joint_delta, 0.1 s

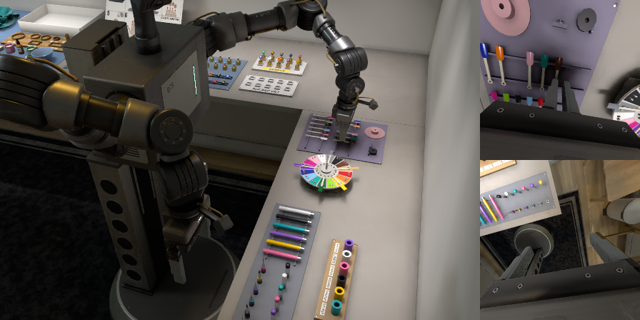R joints -8 136 5 124 -56 33 140, 369 -461 285, 0 0 -100, 0 -100 0, 110. L joints 100 42 -121 93 -65 6 -40, 540 359 39, 0 0 -100, -2 -100 0, 10. Torso joints 676. Base. Camera 692 -995 1023, -29 72 -63, 94 34 -3

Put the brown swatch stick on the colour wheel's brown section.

L488508500488507495510501 B500500500
